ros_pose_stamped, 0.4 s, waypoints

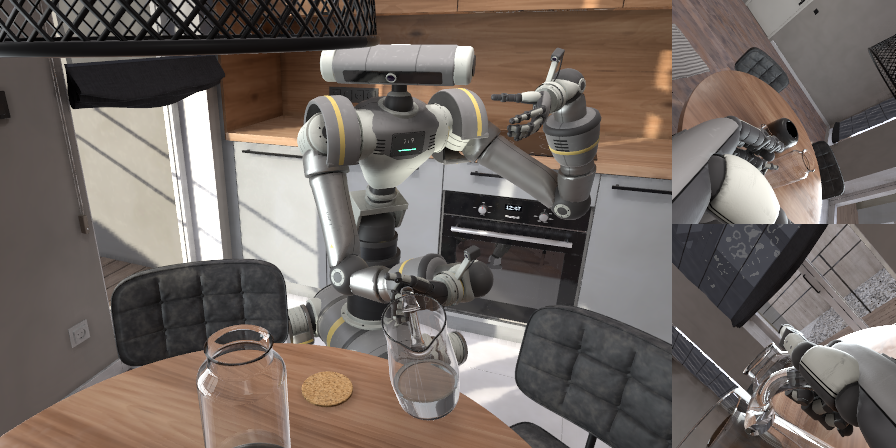R 634 -224 973, 76 -65 -2, -65 -76 4, 0, tips 50 82 66, 18 39 63, 4 41 56, -10 39 57, -25 44 66. L 463 74 1265, -26 -96 -4, -90 23 37, 81, tips 13 10 103, 18 -89 104, 3 -89 105, -11 -90 102, -24 -88 86. Camera 1287 -598 1416, -87 33 -36, 36 93 -1
right_pose: {position: {x: 0.6339, y: -0.2243, z: 0.9731}, orientation: {x: 0.676, y: -0.233, z: 0.651, w: 0.255}}
right_gripper: {position: 0.0000}
right_thumb: {thumb_x: 0.0503, thumb_y: 0.0822, thumb_z: 0.0663}
right_index: {index_x: 0.0181, index_y: 0.0393, index_z: 0.0630}
right_middle: {middle_x: 0.0042, middle_y: 0.0413, middle_z: 0.0558}
right_ring: {ring_x: -0.0099, ring_y: 0.0395, ring_z: 0.0571}
right_little: {little_x: -0.0253, little_y: 0.0442, little_z: 0.0663}
left_pose: {position: {x: 0.4633, y: 0.0744, z: 1.2646}, orientation: {x: 0.540, y: -0.479, z: 0.308, w: 0.620}}
left_gripper: {position: 0.0806}
left_thumb: {thumb_x: 0.0126, thumb_y: 0.0103, thumb_z: 0.1033}
left_index: {index_x: 0.0177, index_y: -0.0890, index_z: 0.1043}
left_middle: {middle_x: 0.0033, middle_y: -0.0895, middle_z: 0.1053}
left_ring: {ring_x: -0.0106, ring_y: -0.0901, ring_z: 0.1021}
left_little: {little_x: -0.0236, little_y: -0.0879, little_z: 0.0857}

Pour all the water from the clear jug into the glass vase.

right_pose: {position: {x: 0.6012, y: -0.2867, z: 1.0346}, orientation: {x: 0.741, y: -0.242, z: 0.564, w: 0.273}}
right_thumb: {thumb_x: 0.0472, thumb_y: 0.0837, thumb_z: 0.0656}
right_index: {index_x: 0.0192, index_y: 0.0404, index_z: 0.0581}
right_middle: {middle_x: 0.0042, middle_y: 0.0417, middle_z: 0.0533}
right_ring: {ring_x: -0.0099, ring_y: 0.0395, ring_z: 0.0538}
right_little: {little_x: -0.0243, little_y: 0.0433, little_z: 0.0654}
left_pose: {position: {x: 0.4622, y: 0.0743, z: 1.2644}, orientation: {x: 0.540, y: -0.479, z: 0.308, w: 0.620}}
